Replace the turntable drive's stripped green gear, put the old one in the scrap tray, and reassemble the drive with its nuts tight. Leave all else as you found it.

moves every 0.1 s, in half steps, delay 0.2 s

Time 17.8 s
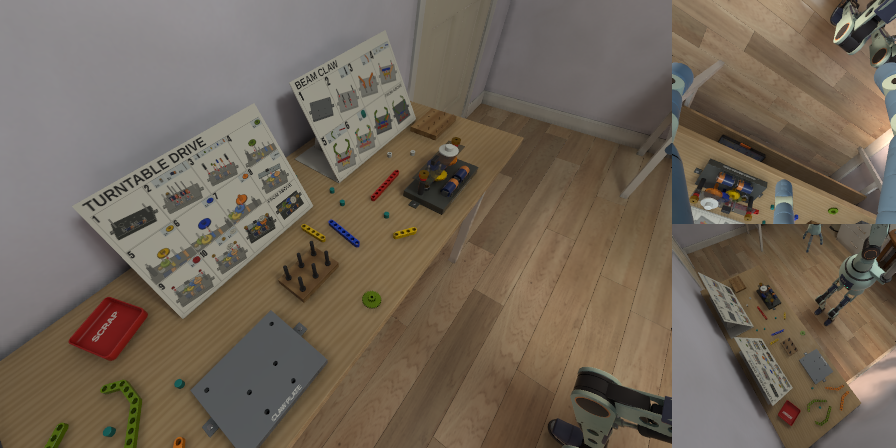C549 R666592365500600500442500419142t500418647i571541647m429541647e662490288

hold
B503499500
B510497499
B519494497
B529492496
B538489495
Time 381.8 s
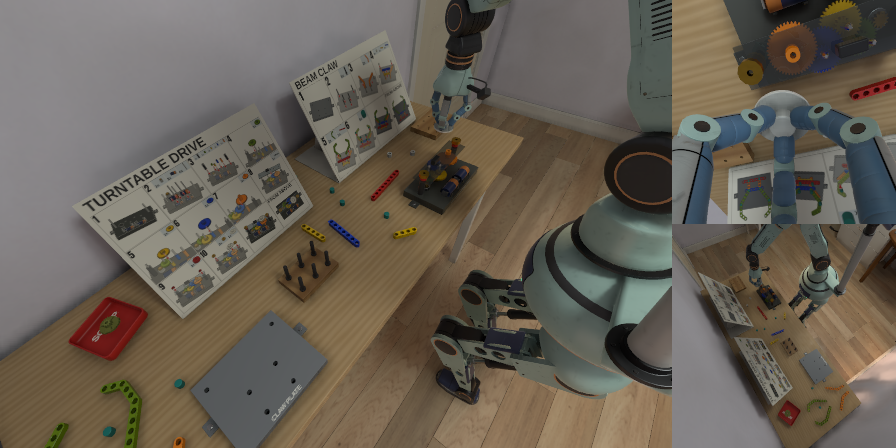C549 R568619438500600501401500483014t500484646i512507646m487508645e592496379

R501500487498486500500
hold
hold
hold
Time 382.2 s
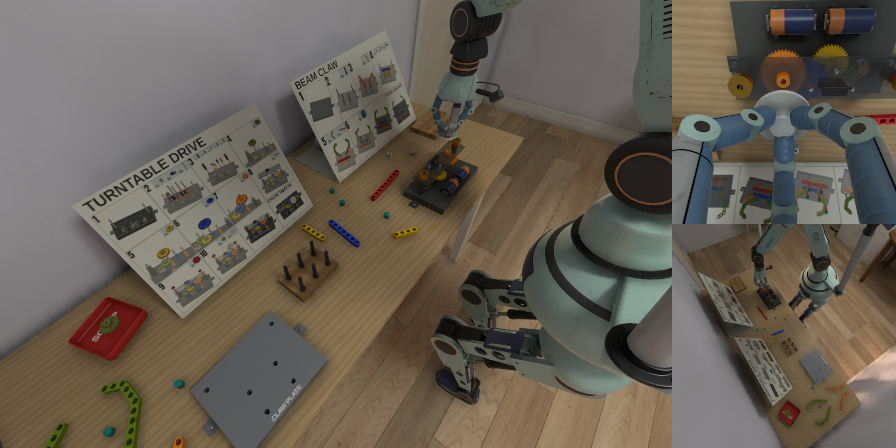C549 R568619433500600500406500466014t500484646i512507646m487508645e593494377

R505510497
R509522494
R512534491
R514538488
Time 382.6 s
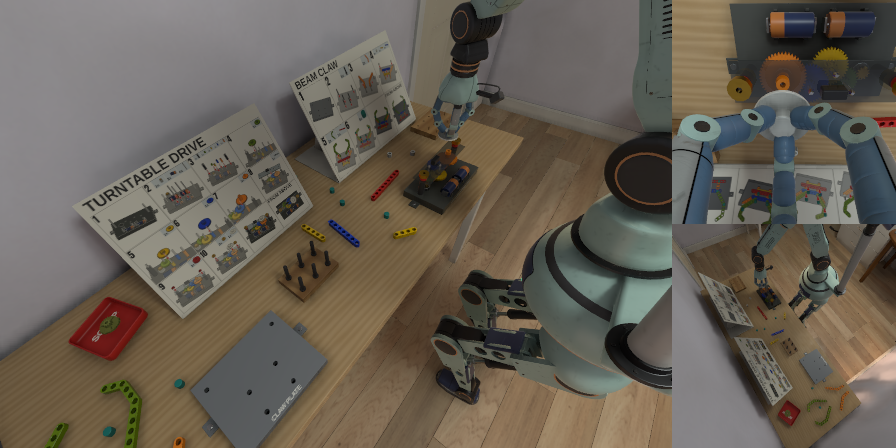C549 R569622432500600500406500466014t500484646i512507646m487508645e592495378

R510532491
R503522497
R500512500
R500506500
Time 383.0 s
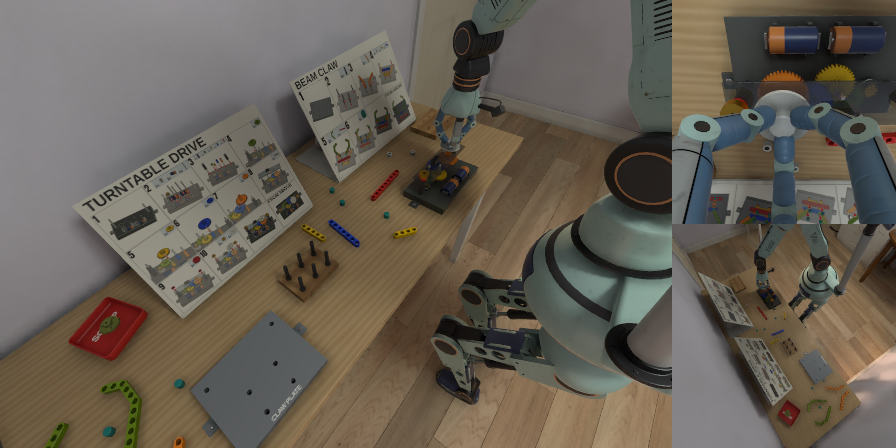C549 R571629430500600500406500466014t500484646i512507646m487508645e591497381

R500504500
R500504500
R500504500
R500504500
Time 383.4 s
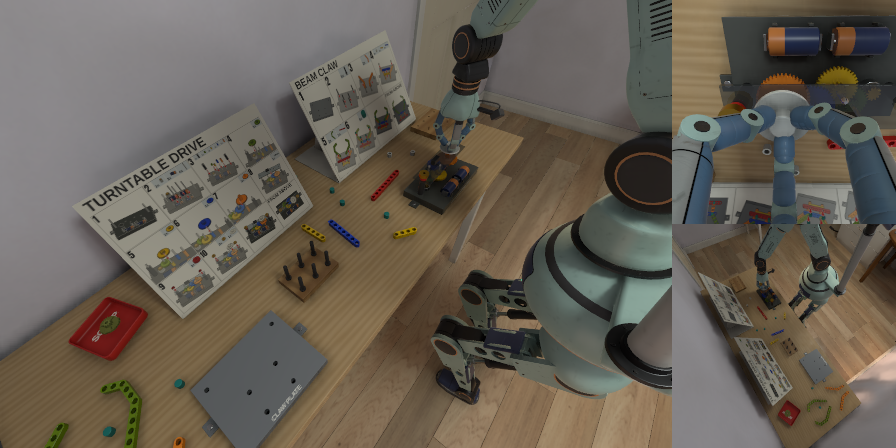C549 R571630430500600500406500466014t500484646i512507646m487508645e590498382

hold
hold
hold
R500504500
R500508500
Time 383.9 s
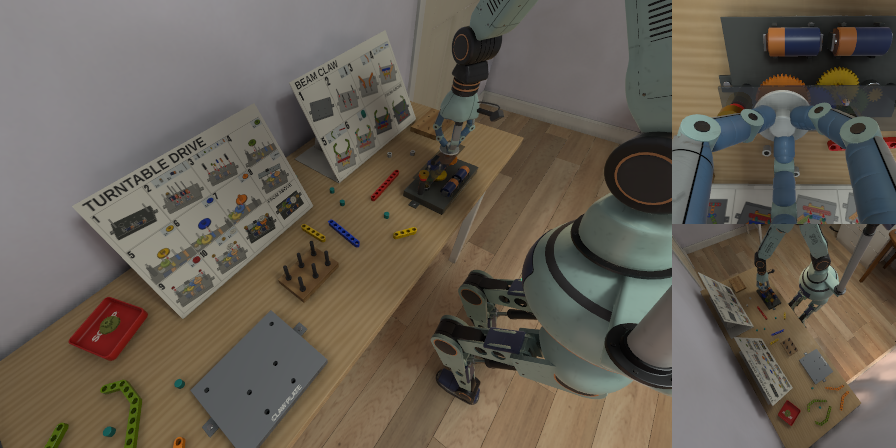C549 R571630430500600500406500466014t500484646i512507646m487508645e590498383

R500508500
R500510500m525484482
R500512500
R500514500
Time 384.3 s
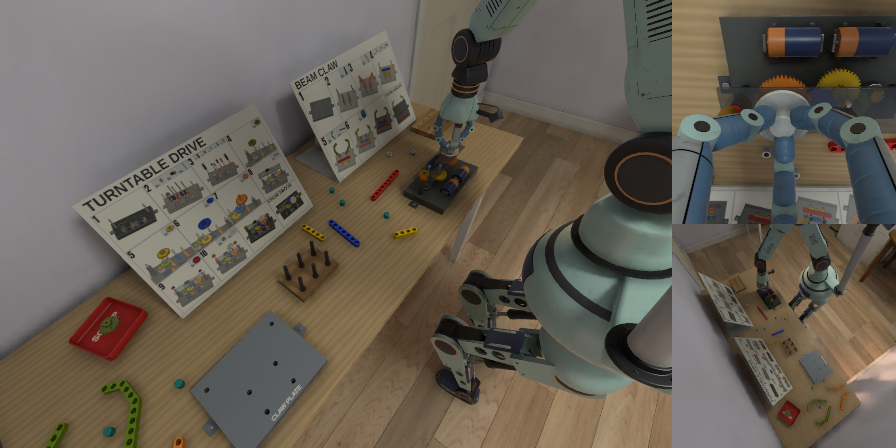C549 R571631430500600500406500466014t500484645i512507646m487508645e590498383

R500518500
R500520500i473485480m526485481
R500520500
hold
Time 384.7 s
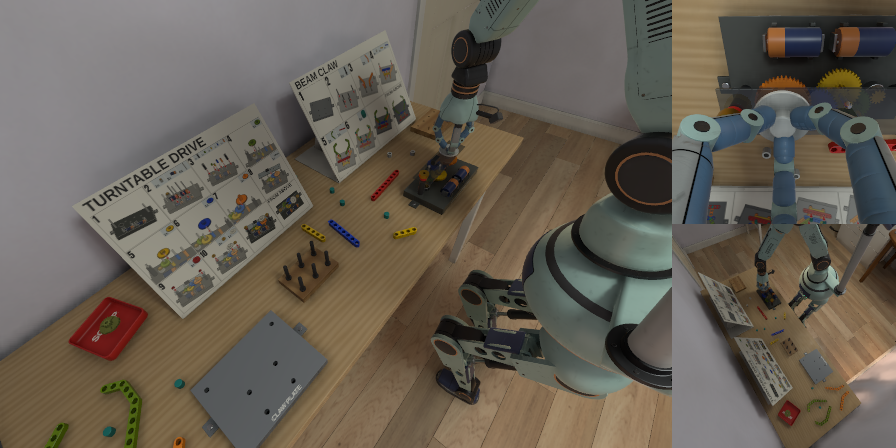C549 R571632430500600500406500466014t500484645i512507645m487508645e590499384

hold
R500512498t500511495i486492492m514492492
R500506498t500499500i499500500m501500500
R500504500t500498500i502501500m498501500
R500500500t500496500i503502500m497502500
Rt500489500i511506500m491505500
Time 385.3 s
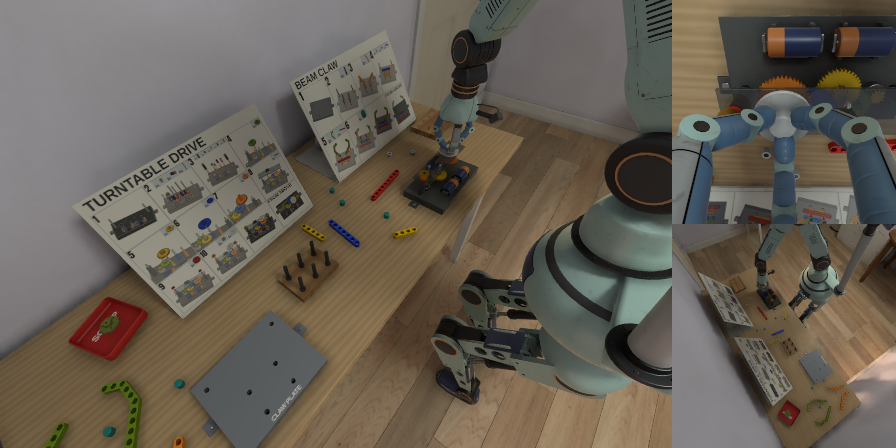C549 R571632430500600500406500466017t500482646i513508646m485509646e590498383

R500496500t500474500i524514500m478513500
R500484500t500472501i526515501m475514501
R501470498t500481501
R507448486i509505500m491505500
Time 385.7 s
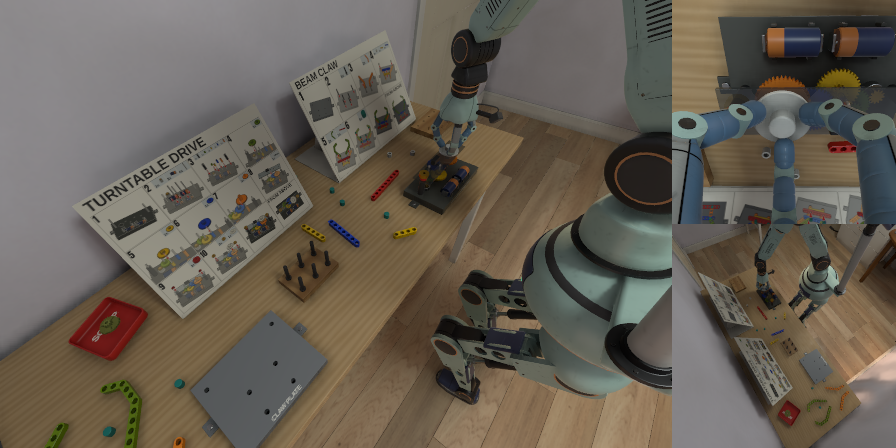C549 R571631430500600500406500466051t500464646i528517646m472516646e590498382

R514434472t500499500
R525442451
R532458437
R530470437
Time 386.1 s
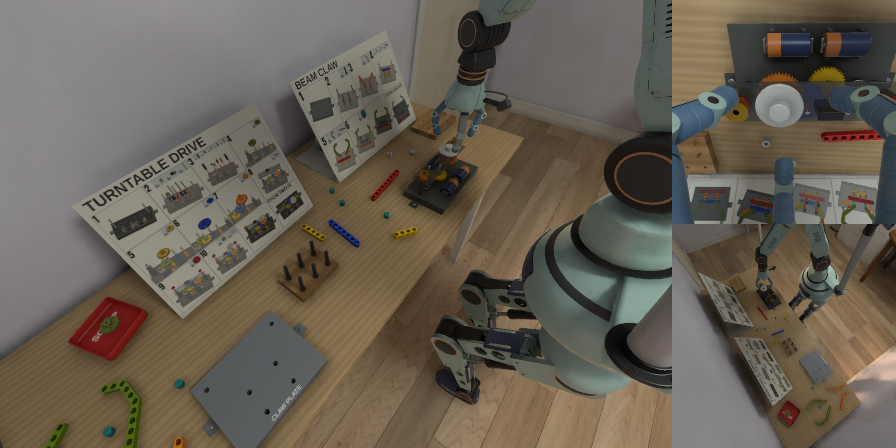C549 R573619426500600500406500466079t500452647i541524646m459524646e596491370

R525478451
R518484465
R509490479
R504496491
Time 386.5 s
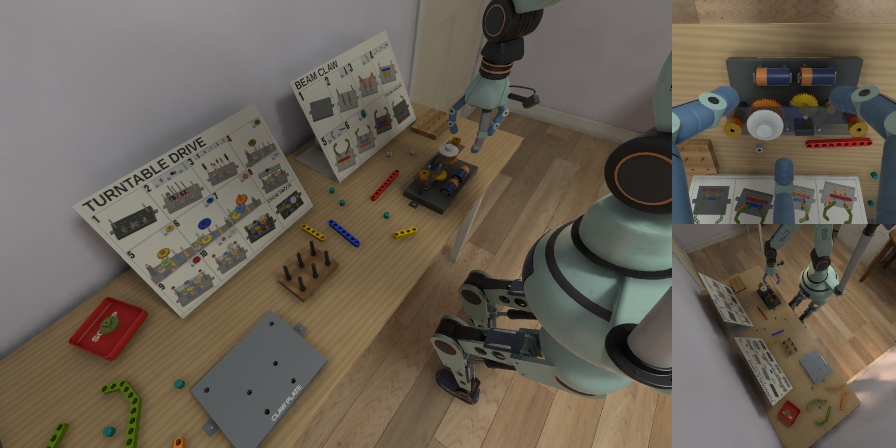C549 R579613414500600500406500466079t500452647i542524646m459524646e602486358

hold
hold
hold
hold
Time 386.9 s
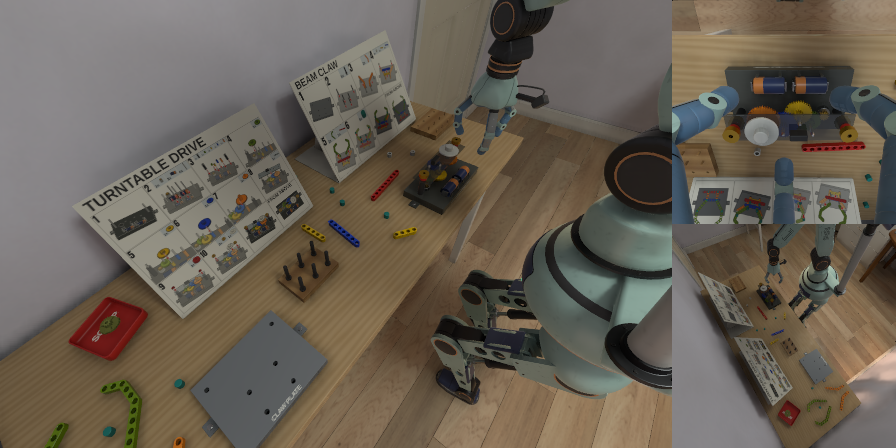C549 R580612412500600500406500466079t500452647i542524646m459524646e603486357

hold
hold
hold
hold
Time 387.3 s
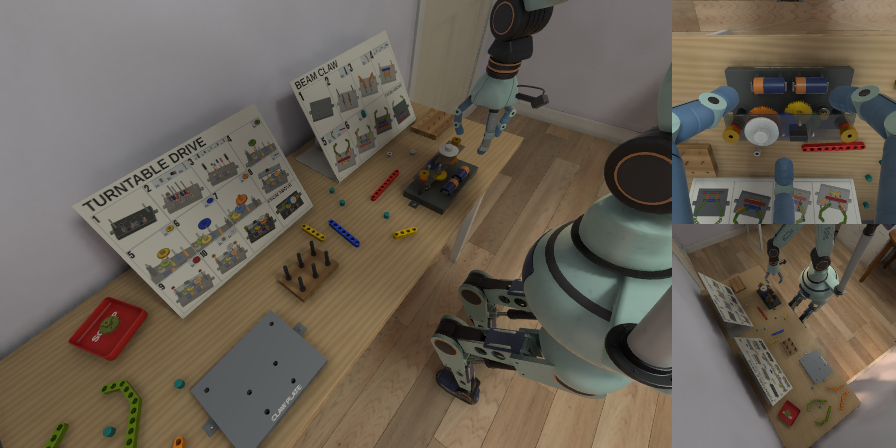C549 R580612412500600500406500466079t500452647i542524646m459524646e603486357

hold
hold
